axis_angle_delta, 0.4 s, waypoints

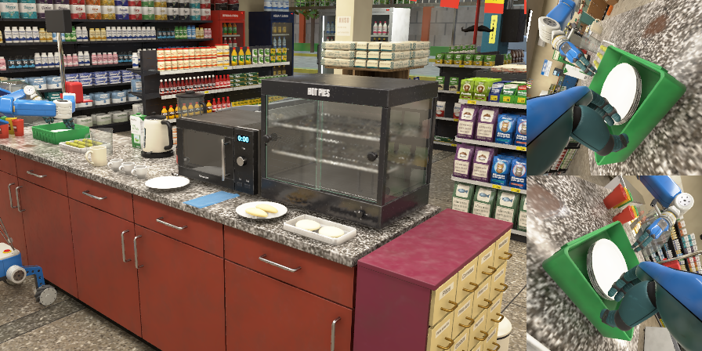R 622 -28 97, 34 -2 -94, 4 100 0, 26, tips 16 28 123, 21 69 124, 4 71 125. L 634 266 96, 34 -1 -94, 4 100 0, 26, tips 16 -28 123, 21 -67 124, 4 -71 125. Base. Camera -1167 -3044 700, 74 61 -27, 64 -77 0

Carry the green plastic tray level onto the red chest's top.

right position: 0.0 0.0 -4.9; rotation: -0.16 0.05 0.98 0.5; gripper: 1.6; thumb: 0.0 0.4 0.1; index: 0.0 -0.6 0.1; middle: 0.0 -0.8 0.1
left position: -0.1 0.2 -4.8; gripper: 1.6; thumb: 0.0 -0.4 0.1; index: 0.0 0.5 0.1; middle: 0.0 0.8 0.1
